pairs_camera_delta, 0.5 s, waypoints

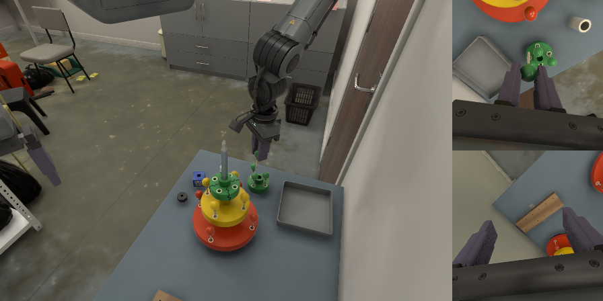R -305 59 357, 1 75 67, 79 -41 45, 94. L 95 7 716, 0 74 67, -40 -61 68, 22. Base. Camera 1429, -1 -75 -67

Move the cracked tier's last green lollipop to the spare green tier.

R: position x=+0 y=+0 z=+0 rotation rx=+0.0 ry=+0.0 rz=+0.1 | L: position x=+36 y=+20 z=+105 rotation rx=-0.2 ry=-14.1 rz=-12.6 grip=-6 | base forward=+0 left=+0 turn_left=+0.0
